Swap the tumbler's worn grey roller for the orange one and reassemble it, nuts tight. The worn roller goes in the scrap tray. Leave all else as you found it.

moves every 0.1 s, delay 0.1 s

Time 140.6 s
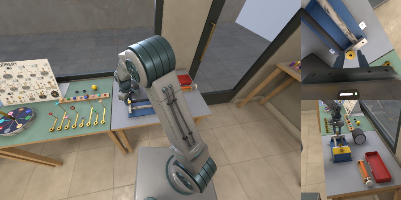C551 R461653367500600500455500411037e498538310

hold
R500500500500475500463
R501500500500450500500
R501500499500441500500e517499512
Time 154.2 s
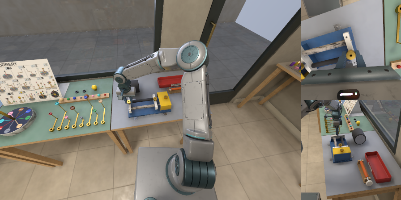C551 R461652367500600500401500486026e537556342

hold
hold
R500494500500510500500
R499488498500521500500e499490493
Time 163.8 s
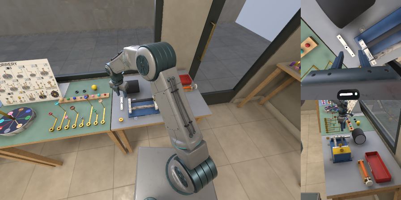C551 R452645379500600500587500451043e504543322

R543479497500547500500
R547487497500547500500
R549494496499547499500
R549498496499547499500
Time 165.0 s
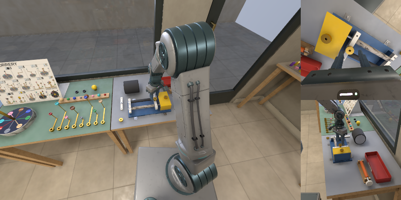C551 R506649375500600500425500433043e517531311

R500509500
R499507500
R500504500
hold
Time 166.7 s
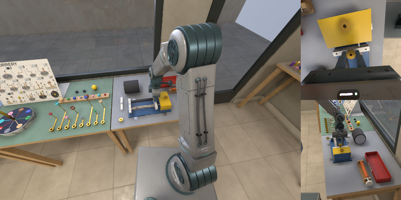C551 R506653375501600500530500405027e524532315

R500500500499441501500
R500500500500440500500
R500500500500440500500e519502505
R500500500500441500500
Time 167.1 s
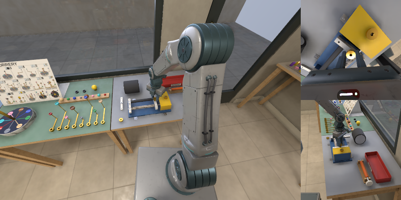C551 R506652375500600500593500464027e531532317

R501500500499441500500
R501500500500441500500
R501500500500441501500
R500500500500441500500
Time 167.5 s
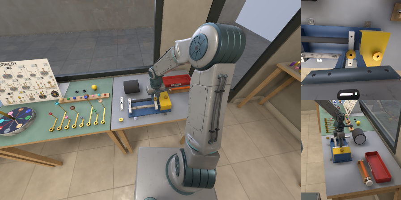C551 R506652375500600500586500550027e539533319

R500500500500441500500
R500500500500441500500
R500500500500441500500
R500500500499441500500e523509509
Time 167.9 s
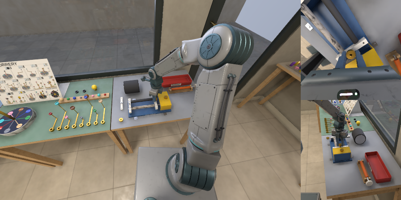C551 R506652375500600501515499599027e546536321

R500500500499441500500
R501500500500441501500
R501500500499441501500
R501500500499440500500
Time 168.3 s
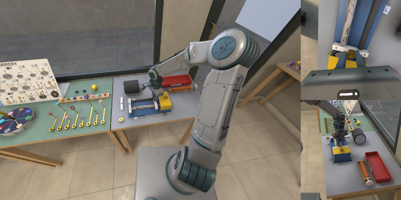C551 R506652375500600500432500573026e556540325

R501500500500440500500
R501500500500454500500
R501500500500478500500
hold
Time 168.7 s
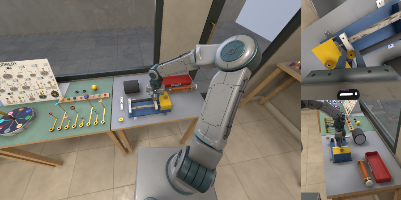C551 R506652375500600500402500517026e562545327

hold
R500500500500526500511
R501500500500551500500e484489493
R500500500500560500500
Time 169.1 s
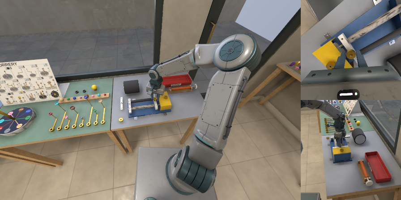C551 R507652375500600500414500551037e559542326

R500499499500560500500
R499499500500559500500
R500500500500559500500
R501500500500559500500
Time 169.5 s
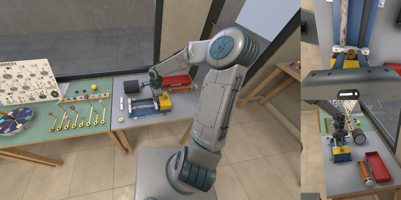C551 R506652375500600500487500599037e550537322

R500500500500559499500
R499499500500559499500
R500500500500559500500
R501500500500559500500
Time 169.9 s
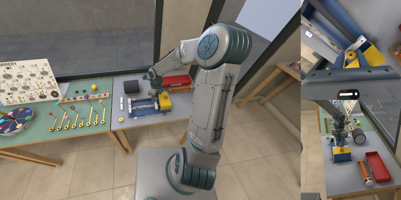C551 R506652375500600500569500572037e541534319

R500500500500559500500e485496496
R499499500500559500500
R500500499500559499500
R500500500500559499500
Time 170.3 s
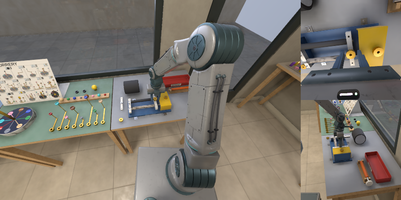C551 R506652374500600500600500491037e533533317

R500500500500559500500
R501500500500559500500
R501500500500559500500
R499500500500559499500
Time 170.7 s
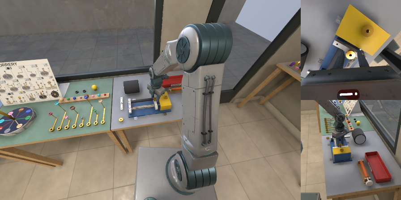C551 R506652375500600500555500417037e526532315

R500500499500559499500e487500496
R500500500501559500500
R501500500501559500500
R500500500500559500500
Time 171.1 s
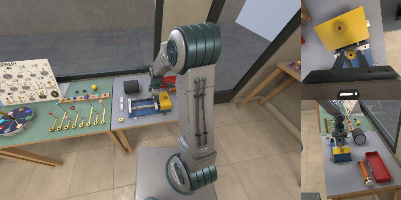C551 R506652375500600500470500405037e520532313

R500500500500555500500
R500500500500535500500
hold
hold
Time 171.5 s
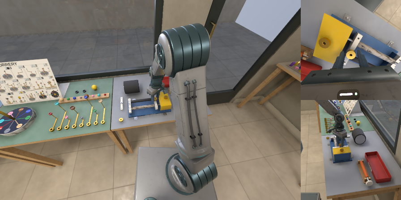C551 R506652375500600500425500434037e516532312

hold
R500499500500475500463
R500499500500450500500
R501499500500441500500
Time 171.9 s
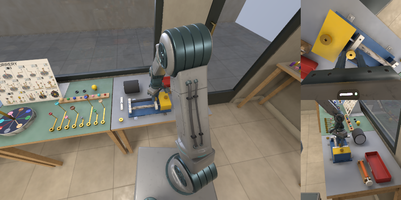C551 R506652374500600500454500411028e518532313

R500499500500441500500
R500499500500441500500
R500499499500441500500e518500505
R500499499499441500500
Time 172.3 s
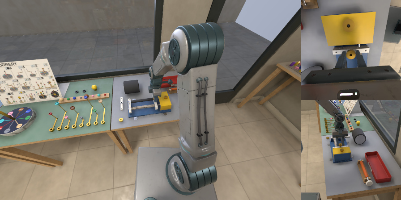C551 R506652374500600500541500409028e525532315

R500499499499441500500
R500499499499441500500
R500499499499441500500
R500499499499440500500
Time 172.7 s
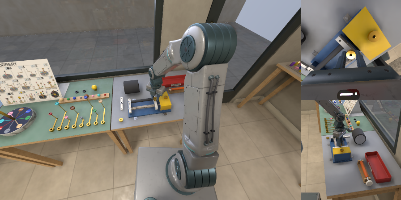C551 R506652375500600501597500474028e532532317

R501499499499440500500
R501499499499441500500
R501499499499441500500
R500499499499441500500e521505507
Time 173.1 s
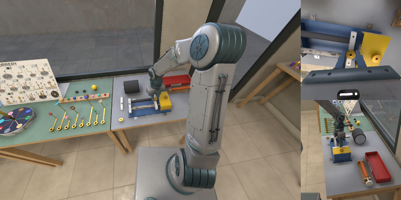C551 R506652375500600500580499560028e539533319

R500499499499441500500
R500499499499441500500
R500499499499441501500
R500499499499441501500
